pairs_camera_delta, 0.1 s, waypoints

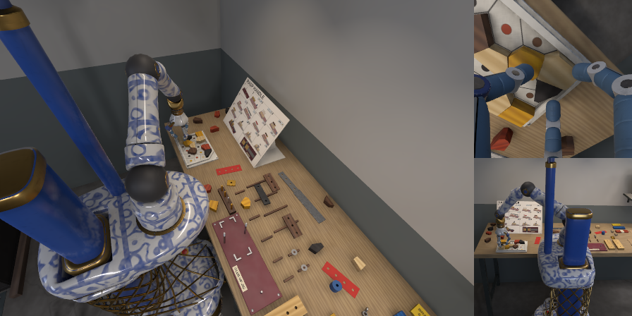R -298 -124 1162, -4 67 74, -60 -61 52, 47, tips 0 -31 147, 28 16 147, -27 16 147. Base. Camera 842, 4 -68 -74

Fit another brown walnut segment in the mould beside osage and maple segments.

position x=+1 y=+0 z=+0 rotation rx=+0.2 ry=+0.4 rz=-0.3 grip=-1 thumb thumb_x=+0 thumb_y=+0 thumb_z=+0 index index_x=+0 index_y=+0 index_z=+0 middle middle_x=+0 middle_y=+0 middle_z=+0 | base forward=+3 left=-1 turn_left=+0.0
